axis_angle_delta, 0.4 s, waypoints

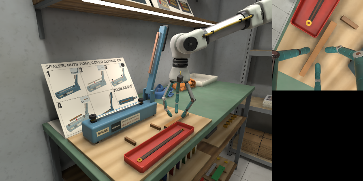R 496 -409 49, 0 0 -100, 100 -3 0, 43, tips 0 -28 199, 24 14 199, -24 15 200. Camera 198 204 342, 63 -73 -28, -76 -65 0

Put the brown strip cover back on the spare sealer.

position: -0.1 -0.1 -2.2; rotation: -0.03 -0.38 -0.92 0.6; gripper: 4.3; thumb: 0.0 0.0 0.0; index: 0.0 0.0 0.0; middle: 0.0 0.0 0.0
